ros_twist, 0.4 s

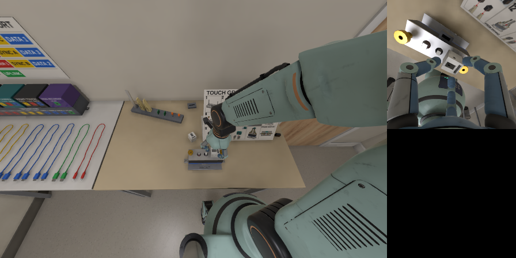R 273 113 158, 0 0 -100, 3 -100 0, 49, tips 0 -32 147, 28 17 146, -28 17 146. Base. Head 0 58. Camera 38 210 705, 53 0 -85, 0 -100 0

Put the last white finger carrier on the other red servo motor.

twist: {linear: {x: 0.049, y: 0.037, z: 0.074}, angular: {x: -0.09, y: -0.04, z: 1.27}}
gripper: {position: 0.051}
thumb: {thumb_x: 0.000, thumb_y: 0.000, thumb_z: 0.000}
index: {index_x: 0.003, index_y: 0.000, index_z: 0.000}
middle: {middle_x: -0.003, middle_y: 0.000, middle_z: 0.000}
cmd_vel: {linear: {x: 0.000, y: 0.000}, angular: {z: 0.000}}
head: {pan: 0.00, tilt: 0.00}
